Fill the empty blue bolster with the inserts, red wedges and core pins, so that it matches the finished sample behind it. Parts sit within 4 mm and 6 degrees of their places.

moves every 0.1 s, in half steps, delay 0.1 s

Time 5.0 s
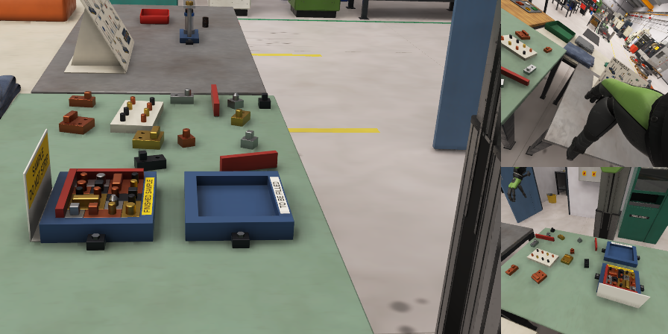C522 R517575749500600500400500505096t515488623i521606624m504606625r487607622e583484711

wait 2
Ri501500500r500489501
Ri502500500m501500500r500458494
Rm502500500r502436467
Rm502500500r503448447
Ri501500500r502477457
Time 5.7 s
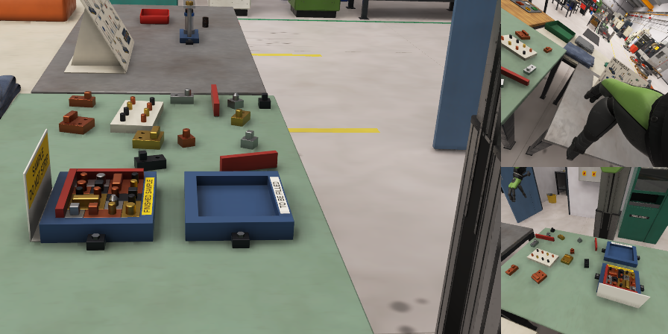C522 R517575749500600500400500505096t515488623i523605624m505606625r488563614e583484711

Rr501496478
Rr500499493
Rt500501500i500499500m500499500r500500495
R506510494498504499500t500509501i500488501m500491500
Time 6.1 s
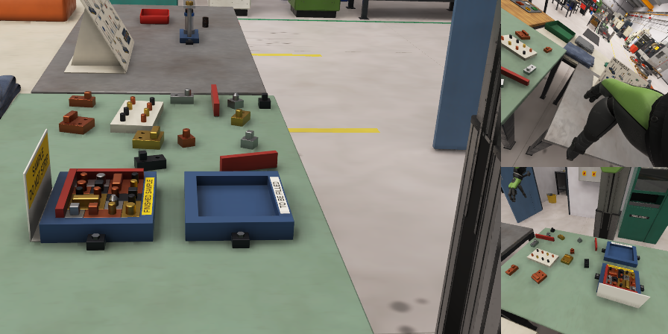C522 R517575749500600500400500505096t515488623i524605624m506606625r490539570e583484711

R516524486494510500500t500511501i500485501m500488500
R511532487497518503500t500515501i500487500m500488500
R498532493506530506500t500512500i500488500m500488500
R497536490510536508500t500513500i500489500m500488500
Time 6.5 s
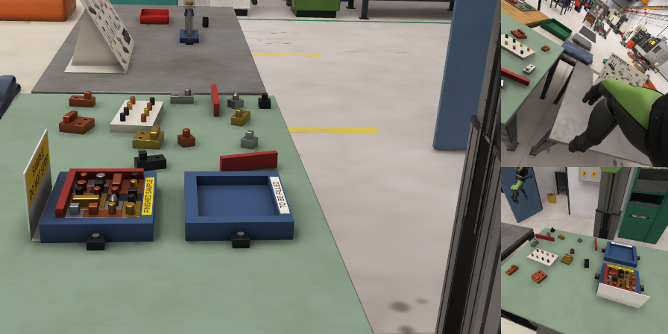C522 R519580747499600498401499513079t515499624i524591625m506595625r490540567e586485711

R506540483508540507500t500506500i500494500m500488500
R520544475506540506500t500506500i500496500m500495500
R532546469507540505500t500501500i500499500m501500500
R546546466506540502500t501512499i500493500m500496499r500500498
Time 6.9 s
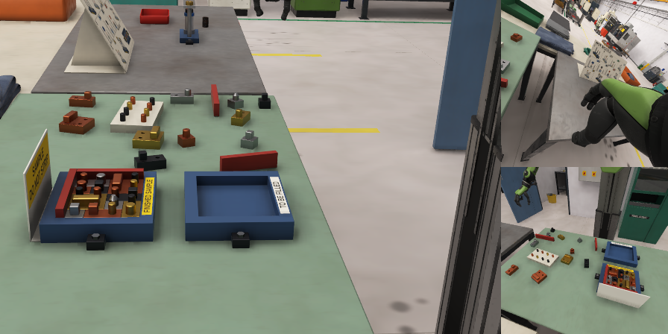C522 R520589744494600505409493541056t515510624i524581625m506582625r490540566e590489712

R557544459506538500500t500503500i500499500m500497500r500500499
R566542454504538499500t500512499i500494499m500493499r500500499
R575538451503536497500t499497500i500502500m500500501r500500501
R582534451502534494500i500502500m500501500
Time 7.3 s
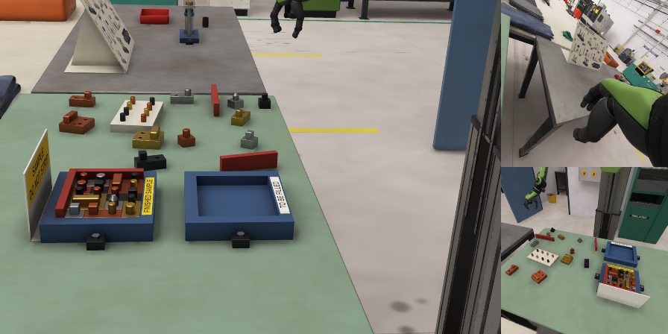C522 R532599735495599510425490565045t515518624i524577625m506579625r490540565e598495711

R585530452503530492500
R586528457501526492500m500501500
R585528460496524492500
R569530468491516495500
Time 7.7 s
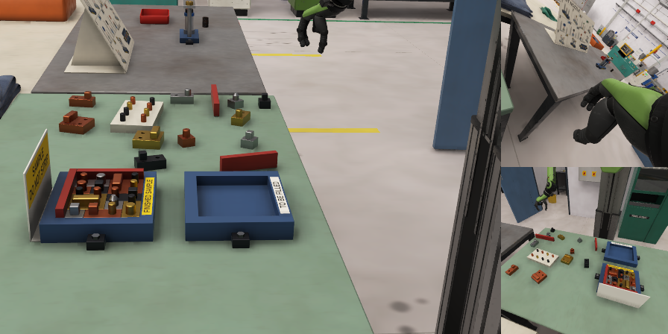C522 R551605725502599512442492581049t514515624i524579625m506579625r490540566e607500710

R544532480490508498500
R522530491491502501500
R508520495
R501510496497498501500
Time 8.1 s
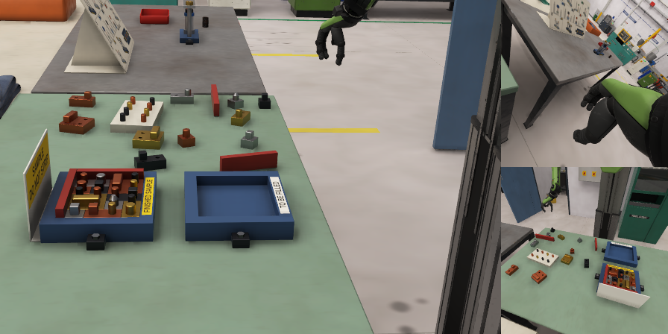C522 R561612720504600505448498586050t514515624i524579625m506580625r490540566e617506707

hold
hold
hold
hold
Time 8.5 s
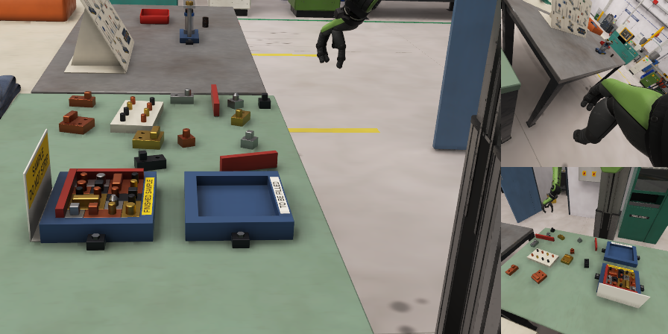C522 R561613720504600504448499585050t514515624i524579625m506580625r490540566e618508706

R500500500 B499500503
B498500511
B495500523
B492500535
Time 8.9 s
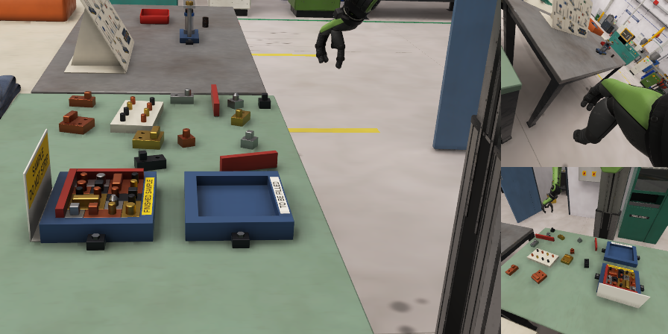C522 R560614719504600504447499585050t514515624i524579625m506580625r490540566e617508706

R499498497 B490500545
R499498497 B489499554
B487499561
B485499567
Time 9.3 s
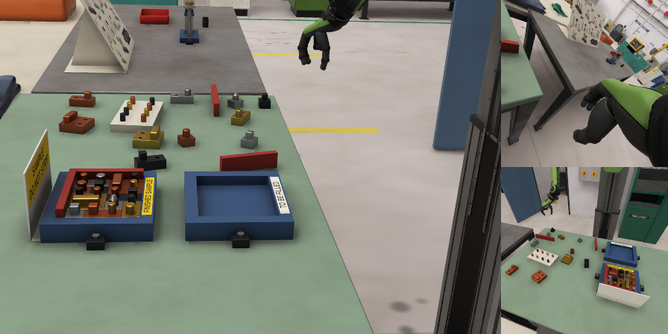C522 R546613711503600504436499577050t514515624i524579625m506580625r490540566e605508706

B484499572
R501500498 B484499575
B483499577
B483499578
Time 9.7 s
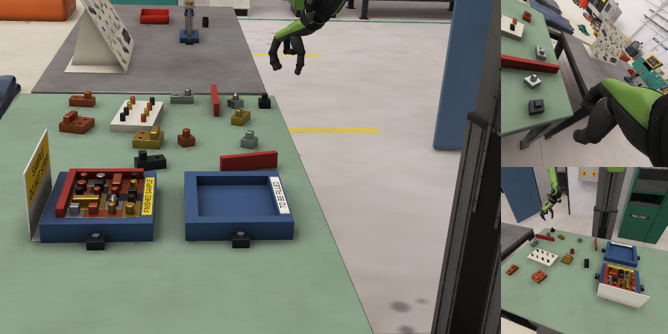C522 R527613694502600505421499561050t514515624i524579625m506580625r490540566e586509702

B484499576
B484499572
B485499567
B487499561
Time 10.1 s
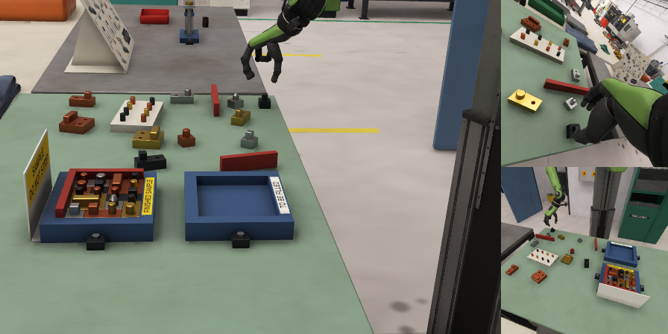C522 R511614672501600506409499541050t514515624i524579625m506580625r490540566e567509693

B489499553
B490499543
R499500502 B493499533
B495500522
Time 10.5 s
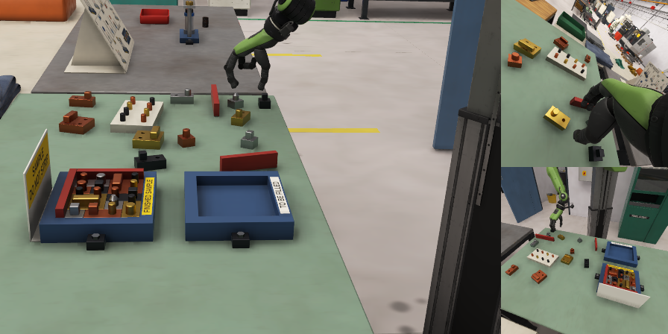C522 R503613655500600506403499526050t514515624i524579625m506580625r490540566e554509685

B498500511
R500500500
hold
R500500500
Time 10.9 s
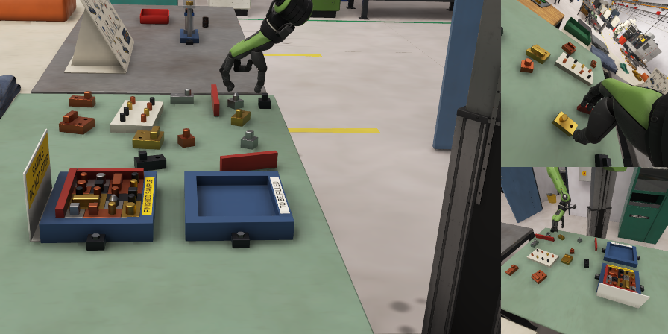C522 R501613650500600506402499521050t514515624i524579625m506580625r490540566e551508682

hold
hold
R500500500
R497506497497506503500
R495514492492512504500
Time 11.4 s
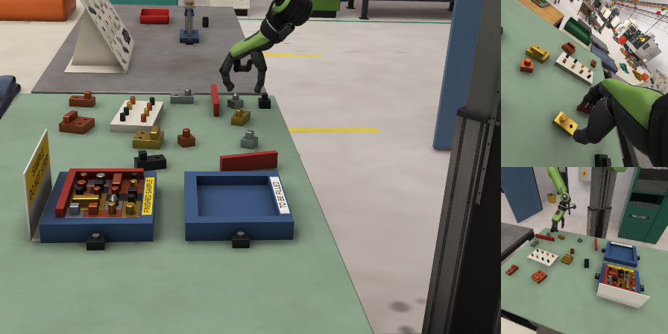C522 R501614650500600506402499521050t514515624i524579625m506580625r490540566e551508682

R496522492492512504500
R496526494495512502500
R498520495497508503500
R499514496497504501500
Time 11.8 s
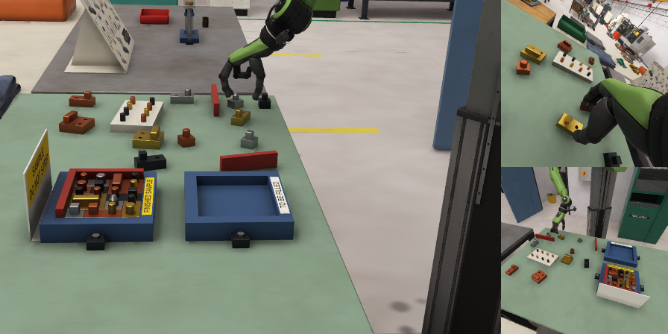C522 R500618649498600501405497530050t514515624i524579625m506580625r490540566e559519682

hold
hold
hold
R500500500
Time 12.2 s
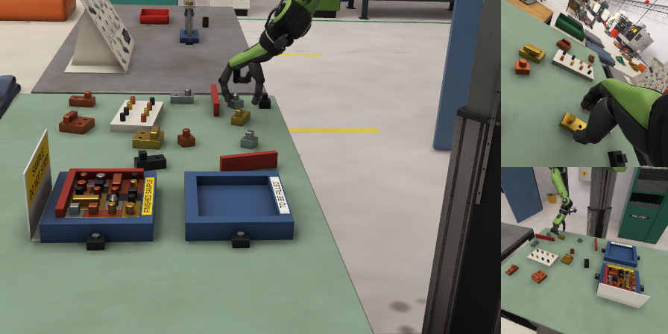C522 R500620648497600500405498532050t514515624i524579625m506580625r490540566e561522682

hold
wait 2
R499518502501500498500t501505500i500495500m500495500
R499536504
R498540499t500505500i500495500m500495500
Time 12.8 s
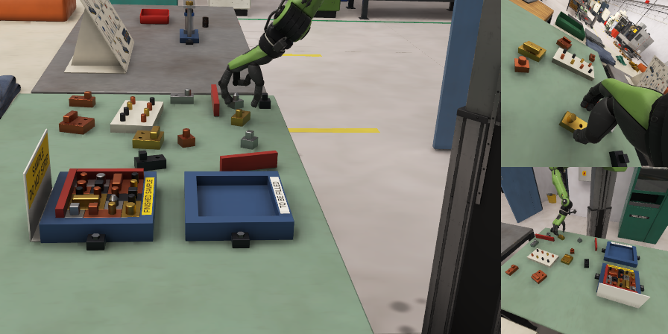C522 R500623649498600500405498532046t515517624i524577625m506577625r490540566e563524681

R498536499501500498500t500504500i500495500m500495500
R499528497501500498500i500495500m500495500
R499518497t500503500i500496500m500495500
Rt500503500i500495500m500495500
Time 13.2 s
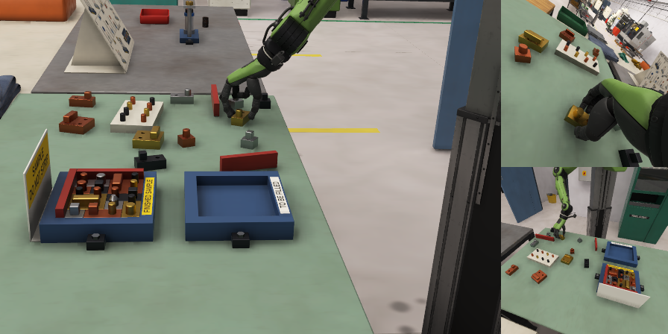C522 R500630648500600500405500532035t515521624i524571625m506571625r490540566e568534677

Rt500503500i500495500m500495500
Rt500504500m500495500
Ri500501500m500500499
Ri500498500m500498499
Rt501514497i499492498m500492497r500501498
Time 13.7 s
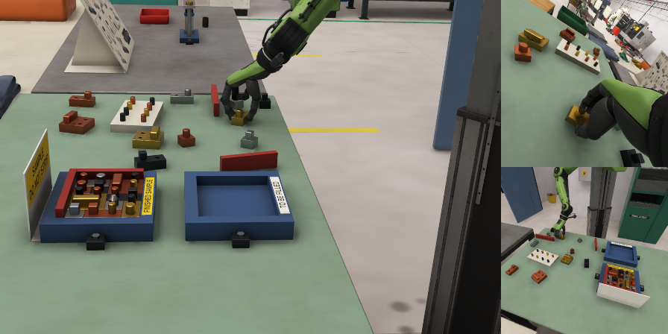C522 R500631648500600500405500532028t515524624i524567625m506567625r490540566e568535677

R500500500t502524492i498487496m499487495r500500497
Rt503527491i498486496m499486495
Rt503528491i498486496m499486495r500500497
Rr500500497
hold
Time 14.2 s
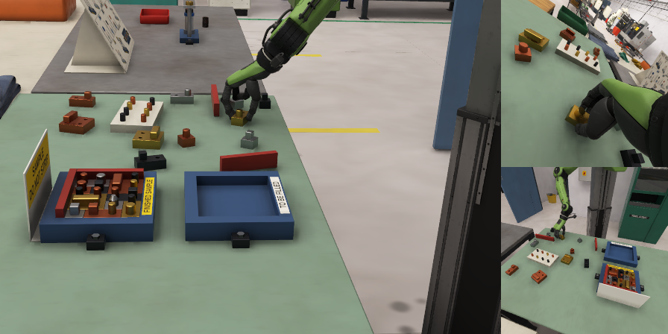C522 R500631648500600500405500532024t515526624i523565625m506565625r490540563e568535677

Rr500501497
hold
hold
R502482501499498502500t502527490r500501497
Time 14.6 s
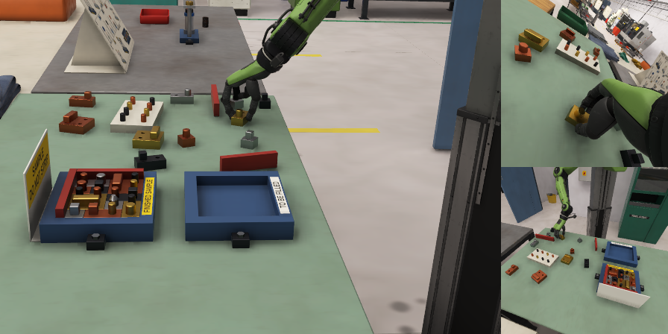C522 R500631648500600500405500532024t515526624i523565625m506565625r490541559e568535677

R499462502499496502500
R500448500501494503500
R503440499504492501500
R503440497506492502500
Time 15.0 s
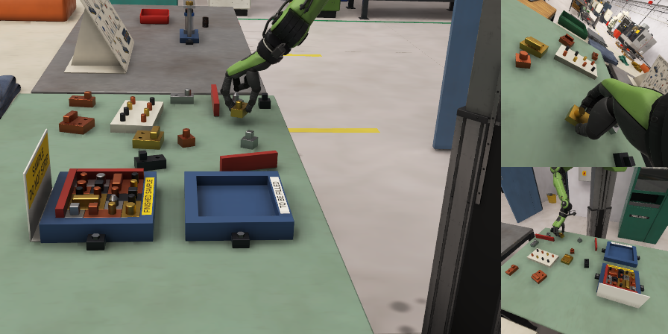C522 R500624649498600500404498529024t515526624i523565626m506565625r490542556e564527681

R503448497508494501500
R503458497508496501500
R503468499506498500500
R503478499506500502500
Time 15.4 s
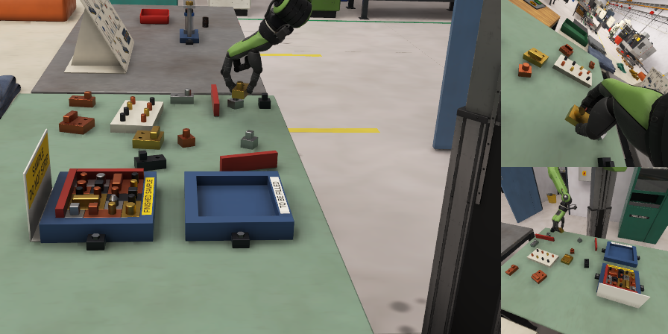C522 R500612648497600506403496524024t515526624i523565626m506565625r490542556e552510682

R503486499504498501500
hold
R504498501500500500500
hold
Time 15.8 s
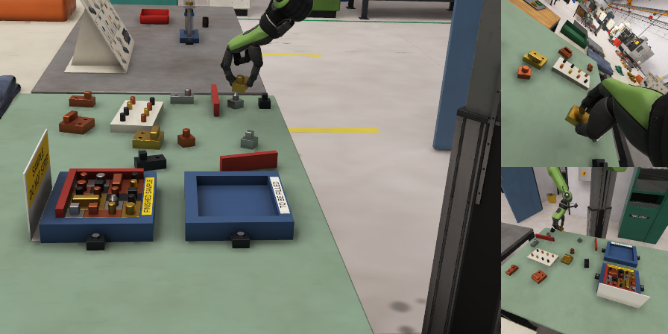C522 R500609648497600508403495523024t515526624i523565626m506565625r490542556e547505680

hold
R501498498 B500500501
B499500506
B498500516
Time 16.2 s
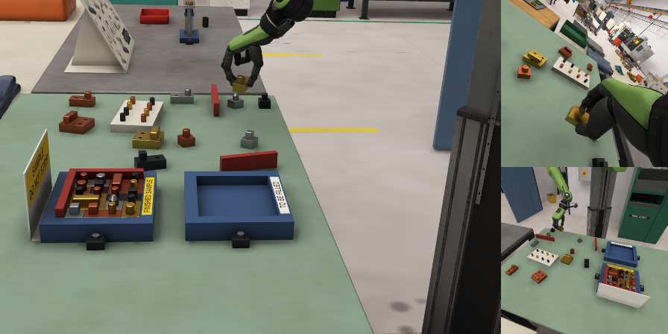C522 R500609648497600508403495524024t515526624i523565626m506565625r490542556e547505680

B497500527
R501498496 B495500538
B494500548
B493500556
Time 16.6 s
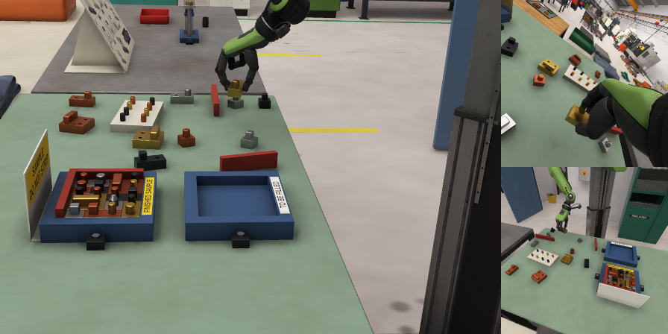C522 R496609636496600508401495514024t515526624i523565626m506565625r490542556e542506675

R501498498 B492500563
Rt501526491r500501499 B491499569
B490499574
B490499576
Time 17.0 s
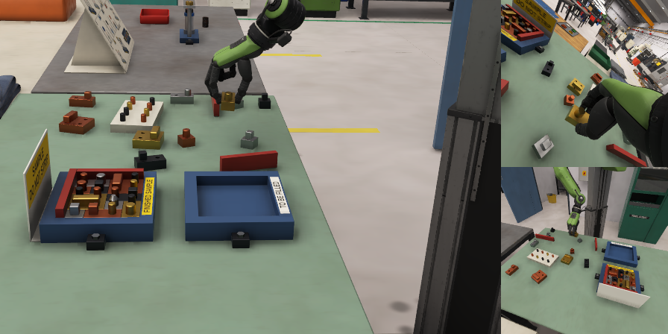C522 R492609611494600507400495494024t515526624i523565626m506565625r490543556e530506659

B490499577
R503498499500498500500 B490499578
B490499576
B491499571
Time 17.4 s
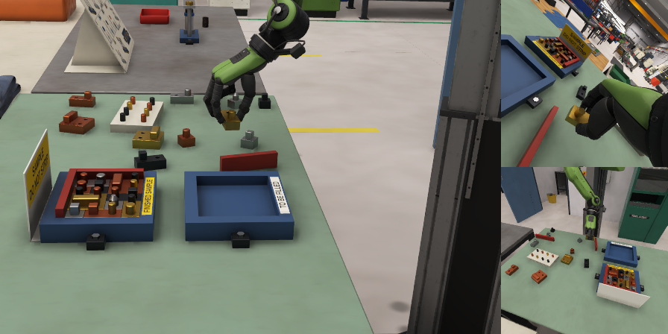C522 R495609580493600506405495470024t515526624i523565626m506565625r490543555e520506635

B491499566
B492500559
B494500551
B495500542
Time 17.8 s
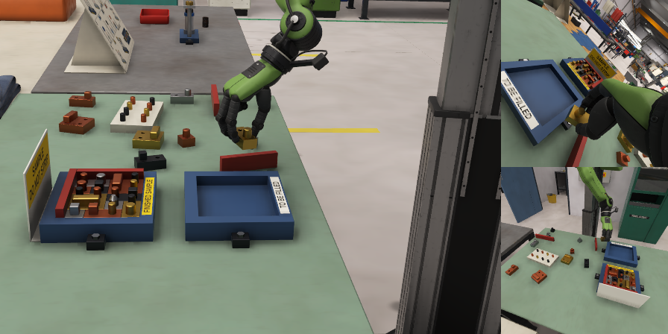C522 R502609556492600504412495452024t515526624i523565626m506565625r490543555e516506614

R500498500 B496500532
R499498502 B497500521
B499500510
R499498502500502500500
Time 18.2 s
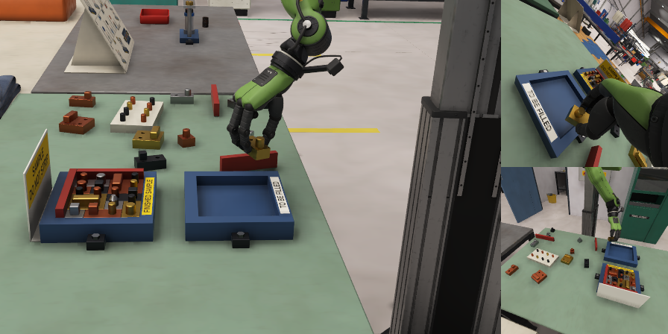C522 R507609546492600504417495445024t515526624i523565626m506565625r490543555e516505603

hold
R502498501500500500500
hold
R503498499
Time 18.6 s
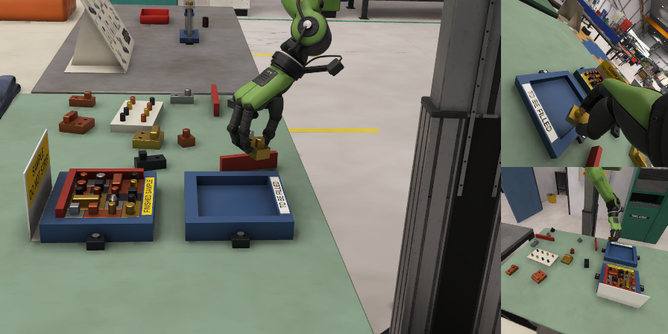C522 R507609546492600504416495445024t515526624i523565626m506565625r490543555e516505602

hold
hold
R502498488496502501500
R501496473492508504500
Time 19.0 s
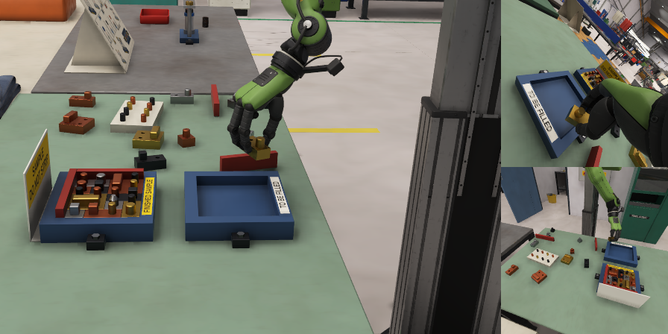C522 R507609546492600503416495445024t515526624i523565626m506565625r490543555e516505602

R497496463489514507500
R493498455489520507500
R487500453491526507500
R484498452493530508500
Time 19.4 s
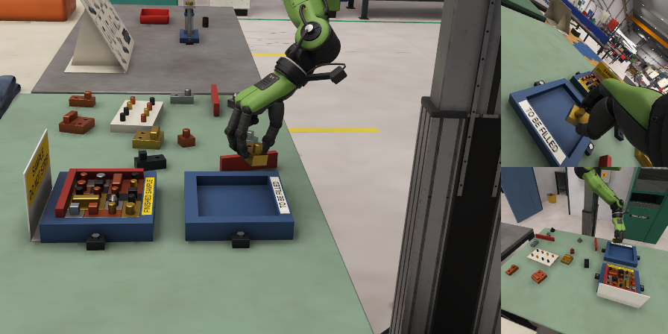C522 R505610537487599497411487457024t515526624i523565626m506565625r490543555e521518609

R496496445495530502500
R511496440496528499500
R515498440499526496500
R515504446503524492500
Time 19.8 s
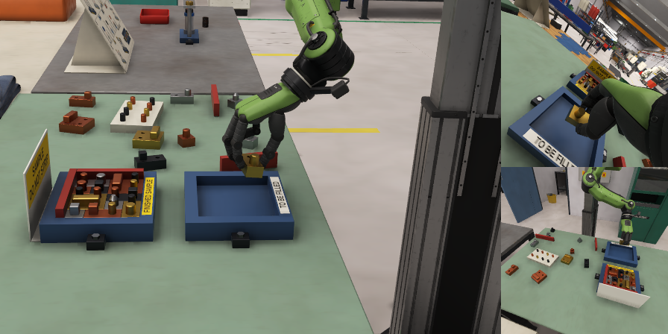C522 R505610525486599497403486478024t514526624i523565626m506565625r490543555e531538604

R511518459503516491500
R506528472502510490500
R503526486
R501518496499500496500
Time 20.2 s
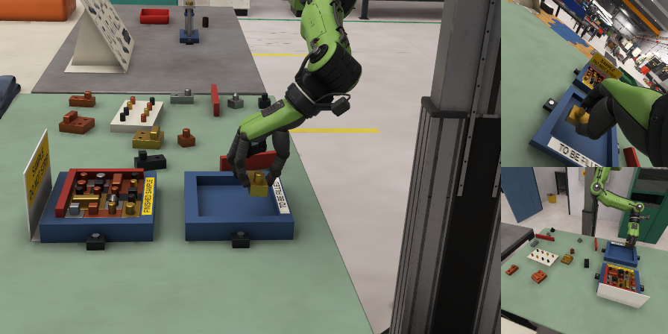C522 R508615517492600501401493490024t514526624i523565626m506565625r490543555e540550593

hold
R502500501
hold
hold
hold
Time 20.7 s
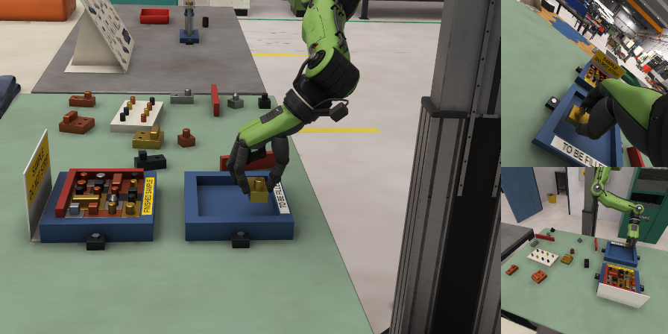C522 R507617517494600501401494489024t514526624i523565626m506565625r490543555e542551592

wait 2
R500498500500502500500
R500498500500504500500
R500498500500504500500
hold
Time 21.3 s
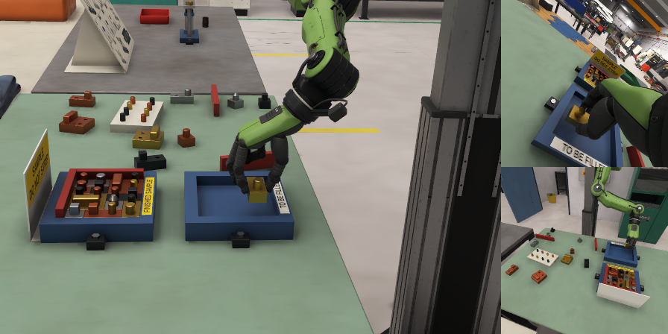C522 R507617517494600501401494491024t514526624i523565626m506565625r490543555e542551592

hold
R503496499
hold
hold
hold
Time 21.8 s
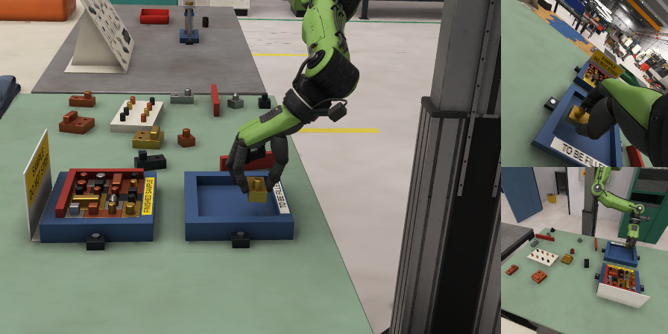C522 R507616517494600501401494491024t514526624i523565626m506565625r490543555e542551591

hold
R502520501499500497500
R501538498500500494500
R501538498500500494500
R501528498499500496500
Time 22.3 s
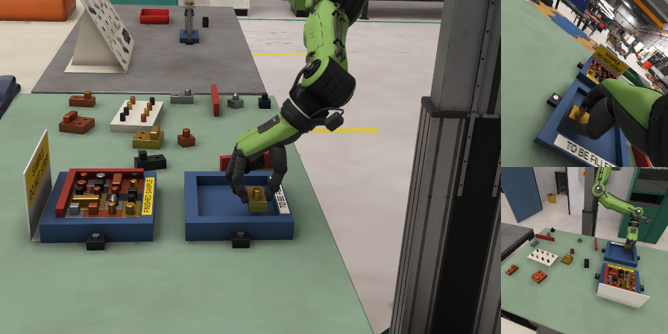C522 R507622517497600501400497491024t514526624i523565626m506565625r490543555e543553590

R502520501499500497500
R502512501499500497500
R501506498
R501502492
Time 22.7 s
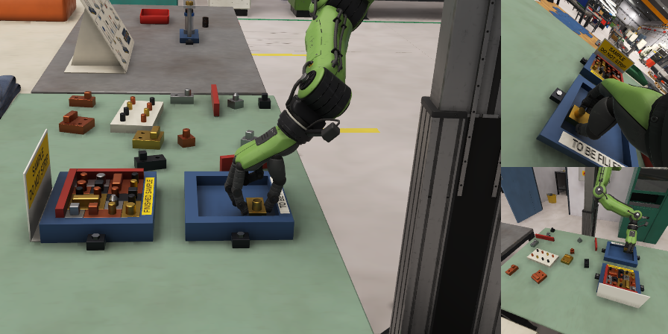C522 R507626517499600500400499491024t514526624i523565626m506565625r490543555e545554589

R502500490
R503498492
hold
hold
